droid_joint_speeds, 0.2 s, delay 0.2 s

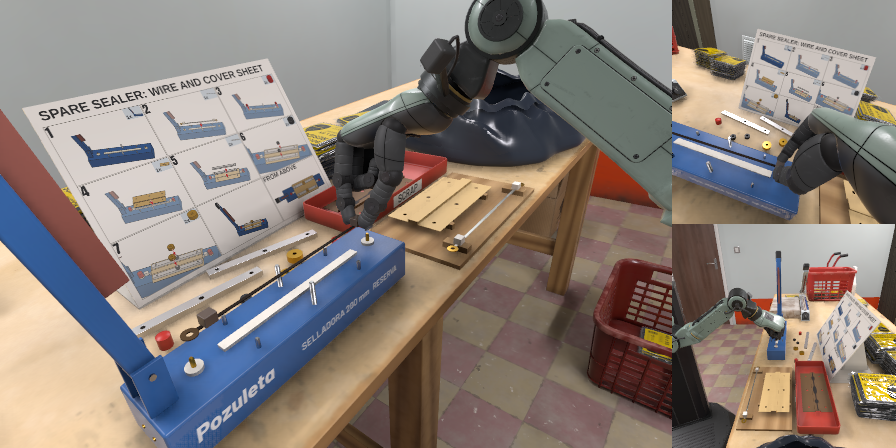R joints -65 9 116 17 -86 16, 212 526 112, -35 18 -92, 47 88 -1, 0, tips 19 43 148, 22 68 150, 8 53 76, -14 51 68. Torso joints 632. Base. Camera -239 406 352, 83 28 -48, 27 -96 -9

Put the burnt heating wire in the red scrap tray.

[0.06, 0.06, 0.03, 0.04, -0.10, -0.02, 1.00, 0.000, 0.000, 0.000, 0.000, 0.000, 0.000, 0.000, 0.000, 0.000, 0.000, 0.000, 0.000, 0.000, 0.000, 0.000, 0.00]
